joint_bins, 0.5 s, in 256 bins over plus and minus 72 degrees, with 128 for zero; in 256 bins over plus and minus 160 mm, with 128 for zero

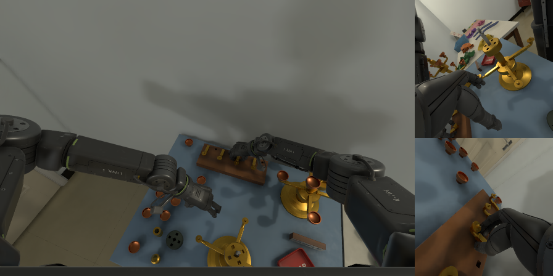R joints 50 25 -91 48 -64 26 100, 548 -132 43, 13 -5 -99, 32 95 0, 20, tips 12 23 105, 20 55 105, 5 55 105, -9 34 56, -18 33 50. L joints 72 36 -117 117 -109 30 157, 294 19 183, 0 0 -100, 26 96 0, 76, tips 13 5 104, 20 -83 105, 5 -84 105, -8 -34 55, -18 -33 50. Torso joints 932. Base. Head 0 54. Camera 127 0 791, 58 0 -81, 0 -100 0

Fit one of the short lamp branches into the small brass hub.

128 128 128 128 128 128 128 30 128 131 128 128 124 128 128 124 128 128 128 128 128 128 128 128 128 128 128 128 128 128 243 128 128 128 128 128 128 128 128 128 128 128 128 128 128 128 128 128 128 128 128 128
